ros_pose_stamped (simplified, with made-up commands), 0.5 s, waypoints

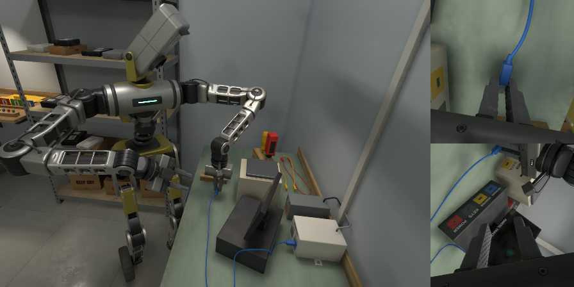R 441 18 211, 10 84 -54, -49 51 71, 33. L 345 213 44, 1 1 -100, -70 -71 -2, 11. Base. Camera 1020 -239 697, -75 47 -47, 51 86 5
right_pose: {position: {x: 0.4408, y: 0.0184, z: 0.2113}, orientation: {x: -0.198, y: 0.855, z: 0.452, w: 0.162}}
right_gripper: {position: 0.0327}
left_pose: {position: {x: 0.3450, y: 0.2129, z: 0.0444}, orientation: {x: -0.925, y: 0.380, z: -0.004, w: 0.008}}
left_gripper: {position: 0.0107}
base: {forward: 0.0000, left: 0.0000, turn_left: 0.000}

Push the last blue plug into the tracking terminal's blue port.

right_pose: {position: {x: 0.4408, y: 0.0182, z: 0.2112}, orientation: {x: -0.198, y: 0.855, z: 0.452, w: 0.162}}
left_pose: {position: {x: 0.3497, y: 0.1916, z: 0.1022}, orientation: {x: -0.809, y: 0.576, z: -0.068, w: 0.098}}
left_gripper: {position: 0.0000}
base: {forward: 0.0000, left: -0.0001, turn_left: 0.000}
